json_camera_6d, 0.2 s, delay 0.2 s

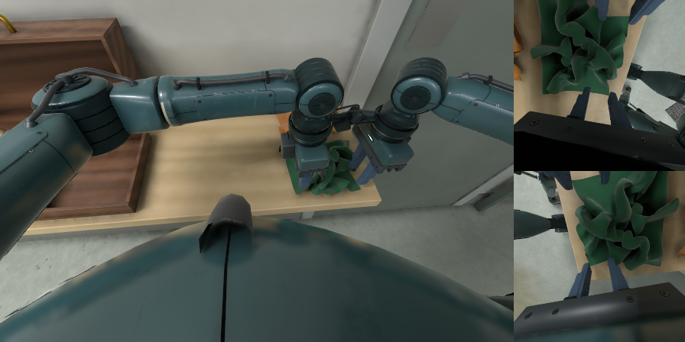R 218 2 505, -6 59 81, -18 -80 57, 31. L 95 6 493, 7 57 82, 7 82 -57, 33. Base. Head -5 55. Camera 1305, 0 -57 -82
{"right": {"position": [0.218, 0.002, 0.505], "rotation": [-0.982, 0.110, -0.152, -0.178, -0.801, 0.571], "gripper": 0.031}, "left": {"position": [0.095, 0.006, 0.493], "rotation": [0.995, -0.099, -0.014, 0.074, 0.818, -0.571], "gripper": 0.033}, "base": [0.000, 0.000, 0.000], "head": [-0.089, 0.960]}

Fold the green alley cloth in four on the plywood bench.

{"right": {"position": [0.215, 0.017, 0.524], "rotation": [-0.962, 0.189, -0.198, -0.270, -0.782, 0.562], "gripper": 0.031}, "left": {"position": [0.095, 0.020, 0.514], "rotation": [0.995, -0.095, -0.008, 0.073, 0.818, -0.570], "gripper": 0.033}, "base": [0.000, 0.000, 0.000], "head": [-0.089, 0.960]}
